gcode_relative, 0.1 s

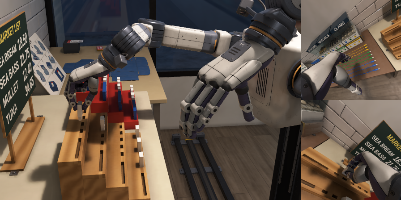R 692 -13 230, 19 -4 -98, 96 -21 19, 7, tips 15 37 124, 23 59 125, 6 59 125, -10 41 63, -21 39 58. L 512 434 364, 0 0 -100, -100 0 0, 96, tips 15 12 123, 21 -106 124, 4 -106 125, -13 -107 122, -28 -104 102. Camera 778 891 620, -28 -88 -39, -95 31 -1

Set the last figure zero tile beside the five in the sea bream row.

T1 G91 G1 X-5.8 Y-25.8 Z8.8 A0.0 B0.3 C0.0 S0.0
T1 M100 (middle) 0.4 -1.7 -0.4
